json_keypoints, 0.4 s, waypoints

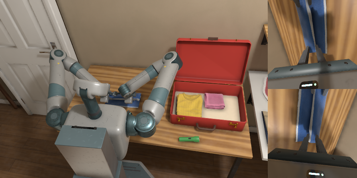R 495 -80 817, 54 -2 -84, 84 -1 54, 28. L 495 92 816, 54 0 -84, -84 2 -54, 28. Base. Camera -578 -393 2050, 67 19 -72, 15 -98 -11
{"right": {"points": [430.6, -78.1, 918.7, 474.8, -80.1, 804.7, 515.0, -80.8, 830.2]}, "left": {"points": [431.0, 91.8, 917.6, 475.3, 92.4, 803.5, 515.5, 91.2, 829.1]}, "base": [0.0, 0.0, 0.000]}

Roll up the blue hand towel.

{"right": {"points": [481.0, -77.8, 952.7, 482.8, -78.7, 829.5, 536.8, -79.7, 842.9]}, "left": {"points": [481.5, 91.4, 952.2, 483.3, 91.8, 829.0, 537.3, 90.5, 842.4]}}
